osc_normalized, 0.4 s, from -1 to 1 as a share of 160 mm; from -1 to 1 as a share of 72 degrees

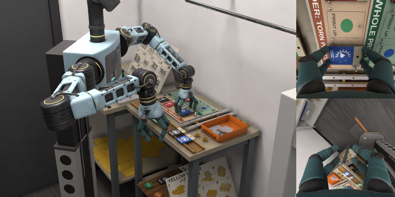R 364 -298 288, 17 0 -98, -98 0 -17, 30, tips 19 -23 131, 19 23 131, -19 23 131, -19 -23 131. L 367 414 25, 0 0 -100, 71 71 0, 75, tips 19 45 131, 19 -46 131, -19 -46 131, -19 45 131. Base. Camera 636 -1456 1018, -22 87 -44, 97 24 -2

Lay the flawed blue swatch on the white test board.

[0.000, 0.000, 0.000, 0.000, 0.000, 0.000, 0.46, 0.000, 0.000, 0.000, 0.000, 0.000, 0.000, 0.000, 0.000, 0.000, 0.000, 0.000, 0.000, 0.001, 0.000, -0.052, 0.000, 0.000, 0.000, -0.07, 0.000, 0.000, 0.000, 0.000, 0.000, 0.000, 0.000, 0.000, 0.000, 0.000, 0.000, 0.000, 0.000, 0.000, 0.000]
